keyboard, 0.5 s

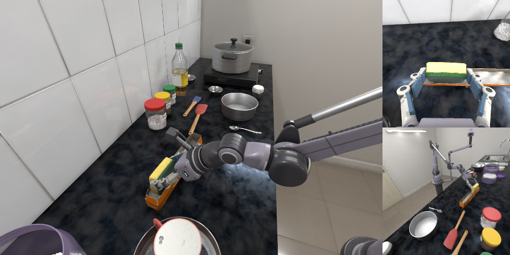R -74 416 347, -65 68 33, 44 -1 90, 85. Camera 501, 0 60 80, 100 0 0

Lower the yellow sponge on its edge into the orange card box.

> f22 x1
